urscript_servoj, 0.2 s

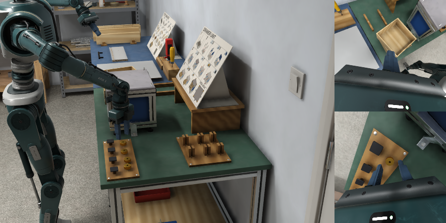R joints 85 67 -120 95 85 -56 -106, 408 -401 881, -1 1 -100, 70 71 0, 44. L joints 73 108 -70 134 108 -50 -17, 356 323 1147, 49 -42 -76, -65 -76 1, 0. Torso joints 504. Base. Camera 318 -1897 1641, 17 90 -41, 98 -19 -2
servoj([1.4838, 1.1756, -2.0862, 1.6551, 1.4853, -0.9824, -1.8544]) # right
rq_move(153) # right
servoj([1.2720, 1.8816, -1.2220, 2.3416, 1.8796, -0.8742, -0.3023]) # left
rq_move(255) # left
set_torso([0.504])
set_base([0.000, 0.000, 0.0000])

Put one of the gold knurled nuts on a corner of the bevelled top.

servoj([1.4357, 1.1470, -2.0910, 1.6166, 1.4693, -0.9347, -1.8398]) # right
servoj([1.2721, 1.8816, -1.2217, 2.3426, 1.8788, -0.8742, -0.3024]) # left
rq_move(254) # left
set_base([0.000, 0.000, 0.0002])
